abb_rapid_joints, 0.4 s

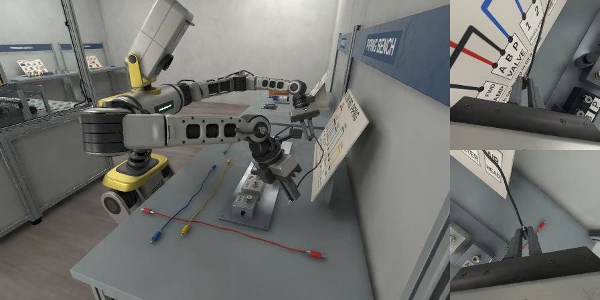R joints 108 41 -110 88 92 -54 -6, 595 -176 144, 47 21 -86, 74 -62 25, 13. L joints 100 47 -101 69 112 -61 -57, 617 265 141, 37 -37 -85, -91 -32 -25, 12. Torso joints 384. Base. Camera 618 -703 497, -33 85 -42, 93 36 -2
T_ROB_R: MoveAbsJ [108.3,41.2,-110.3,88.2,91.9,-53.8,-5.6], vmax, fine, tool0;
T_ROB_R: g_MoveTo 12.5;
T_ROB_L: MoveAbsJ [100.2,46.9,-101.3,68.6,112.2,-60.7,-57.4], vmax, fine, tool0;
T_ROB_L: g_MoveTo 12.5;
Set_torso [383.8];
Set_base [0.0,0.0,0.0];

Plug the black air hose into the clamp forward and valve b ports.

T_ROB_R: MoveAbsJ [107.3,38.9,-109.4,96.2,74.1,-44.6,24.3], vmax, fine, tool0;
T_ROB_R: g_MoveTo 0.0;
T_ROB_L: MoveAbsJ [96.6,54.7,-96.8,71.2,118.8,-52.9,-56.6], vmax, fine, tool0;
T_ROB_L: g_MoveTo 0.2;
Set_base [0.2,0.0,0.0];
